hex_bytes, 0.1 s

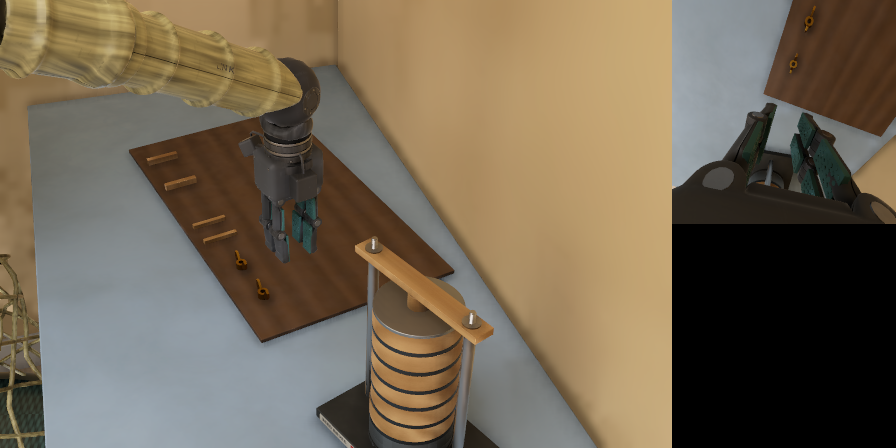R -65 766 1034, -1 100 0, 85 0 53, 31. Base. Camera 942, 0 58 81, 100 0 0

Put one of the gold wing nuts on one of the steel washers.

8CB7F88EE80180084AB8E800800800
